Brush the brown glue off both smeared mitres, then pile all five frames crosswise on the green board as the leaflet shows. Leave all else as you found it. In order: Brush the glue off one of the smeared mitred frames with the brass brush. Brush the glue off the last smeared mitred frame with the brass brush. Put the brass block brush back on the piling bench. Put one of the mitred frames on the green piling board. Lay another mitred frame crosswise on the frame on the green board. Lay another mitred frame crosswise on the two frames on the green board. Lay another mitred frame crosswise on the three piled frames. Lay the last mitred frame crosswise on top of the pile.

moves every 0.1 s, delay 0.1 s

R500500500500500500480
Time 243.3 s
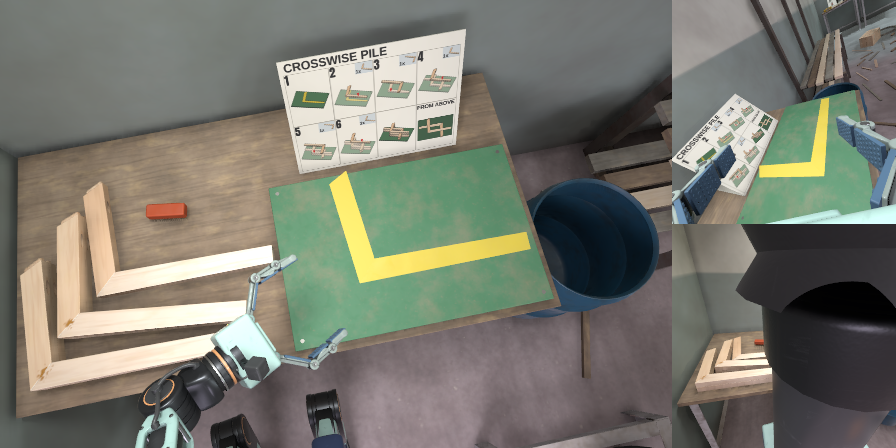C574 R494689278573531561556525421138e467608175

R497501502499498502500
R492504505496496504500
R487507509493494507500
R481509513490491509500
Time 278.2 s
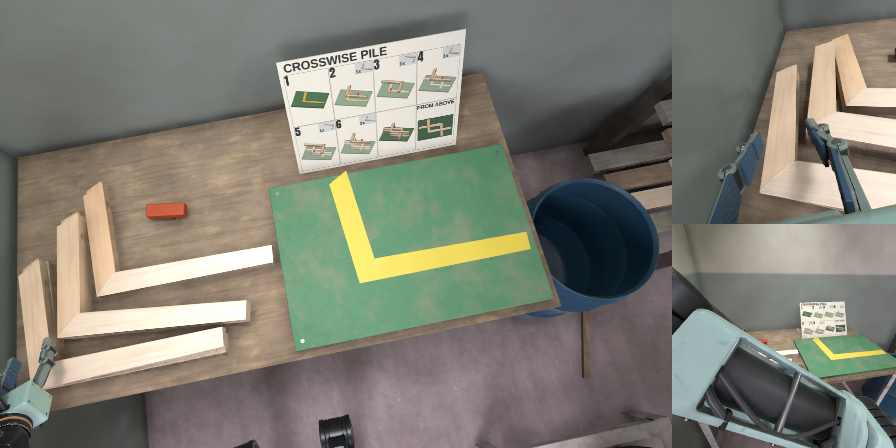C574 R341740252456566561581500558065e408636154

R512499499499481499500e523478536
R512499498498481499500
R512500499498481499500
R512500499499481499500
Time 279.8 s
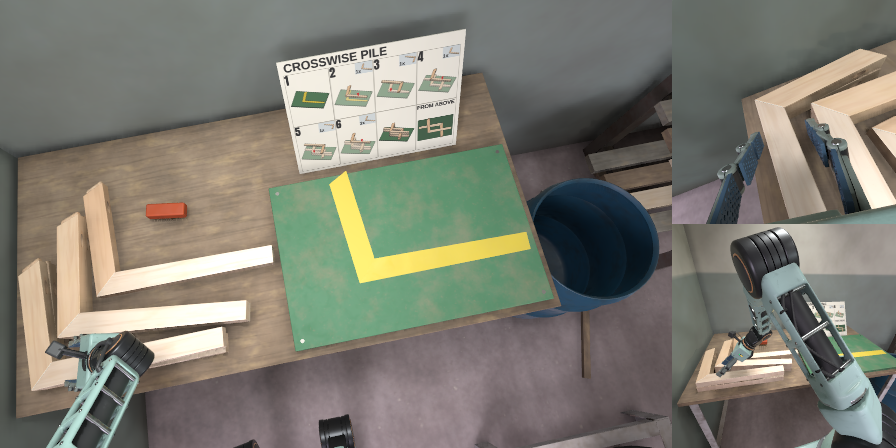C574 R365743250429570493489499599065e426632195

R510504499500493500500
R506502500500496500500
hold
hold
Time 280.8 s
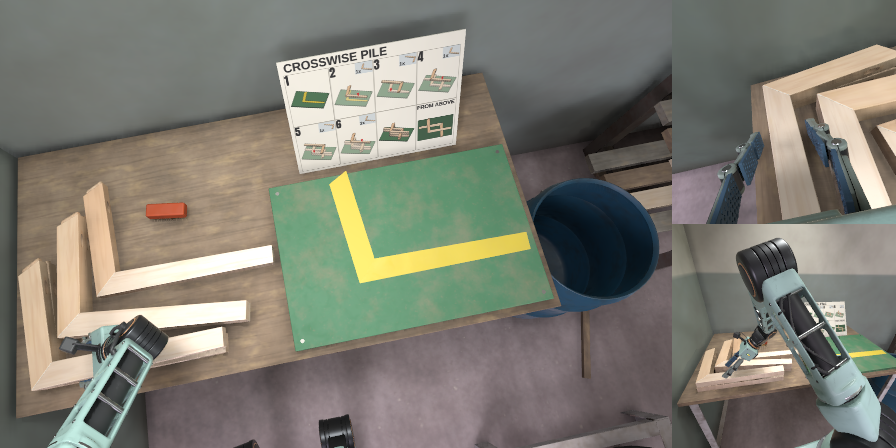C574 R369744250430570486480499598065e426633198

R498507499
R497514497499499500500
R497517498
R498517499500500500500
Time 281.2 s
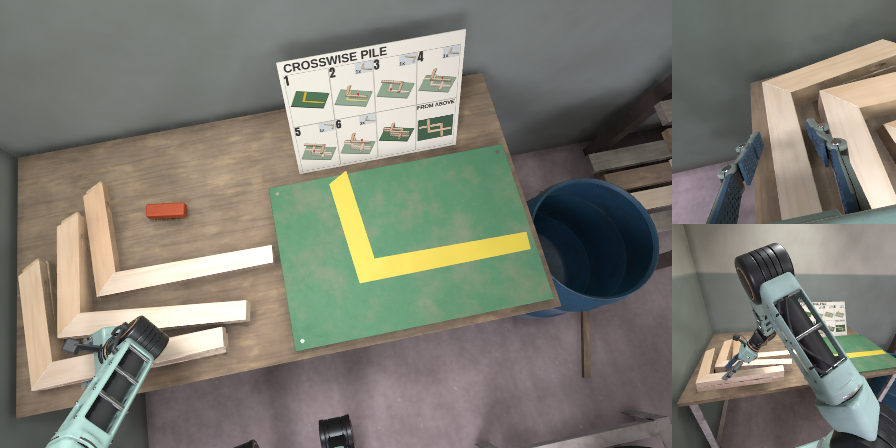C574 R368750249431570485479500598065e424636200

R498516499
R499513500
R500507500
hold
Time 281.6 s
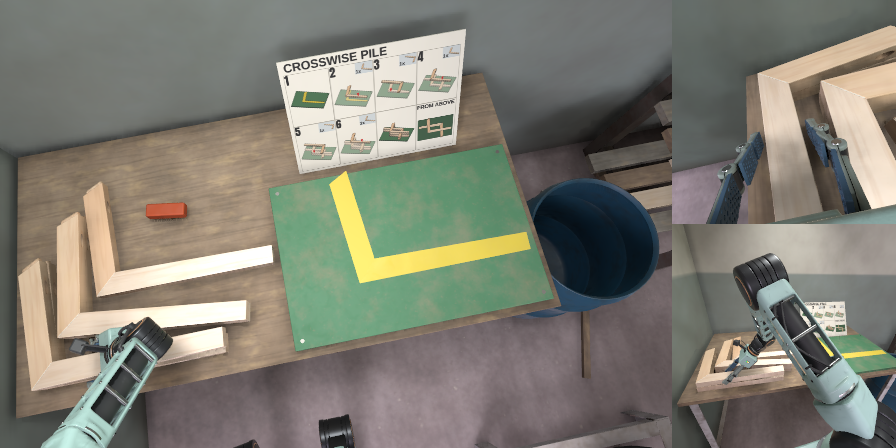C574 R367755249430570485479500598065e422639202

hold
R499500500
R499500500500500500460
R500500500500500500460
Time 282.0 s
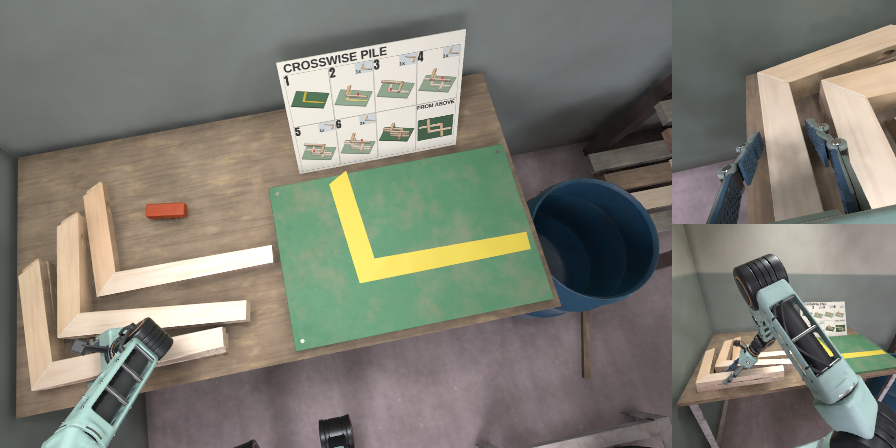C574 R367755249430570485479500598065e422639202

R500500500500500500460
R500500500500500500460
R500500500500500500460
R500500500500500500490
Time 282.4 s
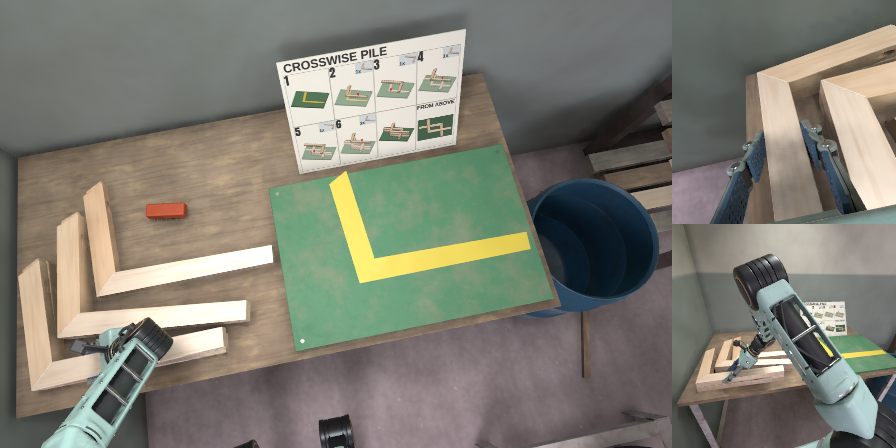C574 R367755249430570485479500598049e422639202

R500499500500500500490
R500492500500500500490
R500482500
R499472501
R500468501
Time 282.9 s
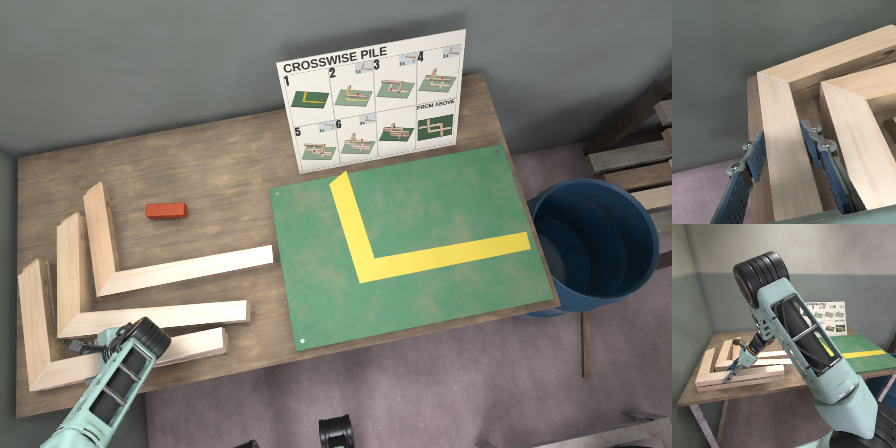C574 R367750249431571485479501598049e424636199

R501473500
R501480500e504492491
R500490500e501497495
hold
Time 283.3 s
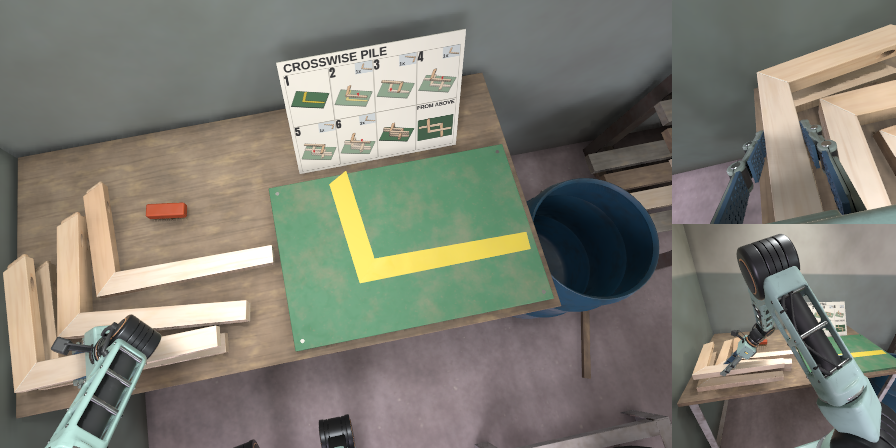C574 R367741249431571485479501598049e427632196

hold
hold
hold
R501498500502500501500
B500499500
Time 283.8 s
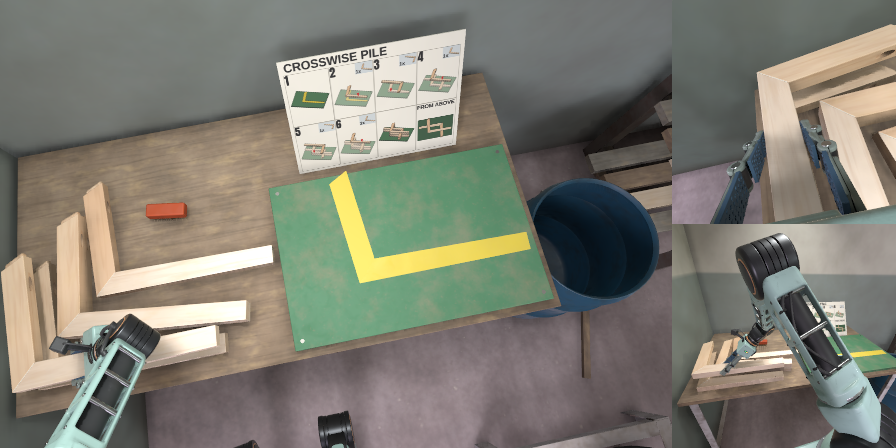C574 R367741249431571485479501598049e427632196

R500497500 B501495500
B501490500
B501485500
B502480500
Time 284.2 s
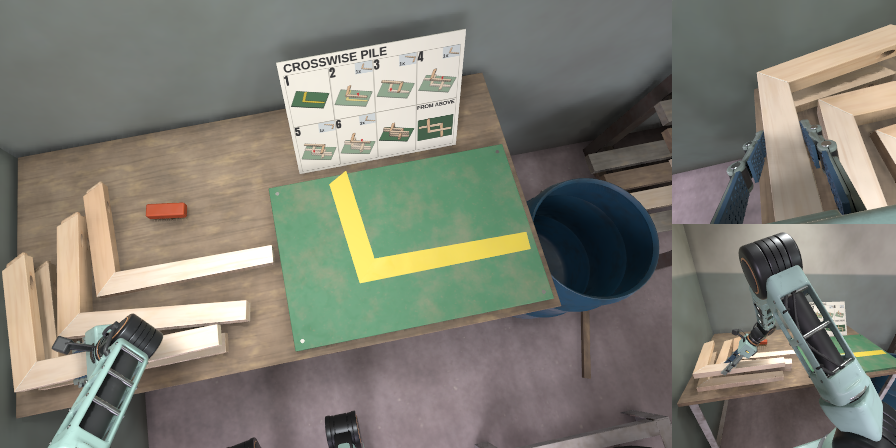C574 R371740250431570485479500598049e431632197

B502475500
B502471500
R501498500 B502469500
B503466500
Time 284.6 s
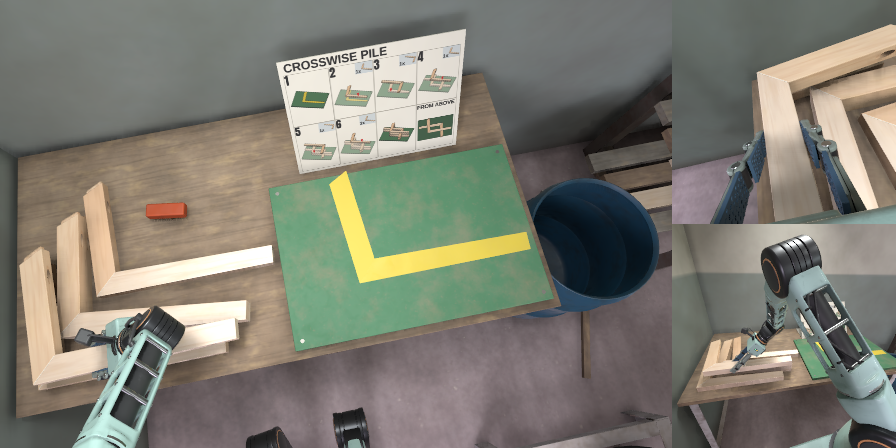C574 R381740254431570485479500598049e442632201

B503465500
B503464500
B503464500
B503465500
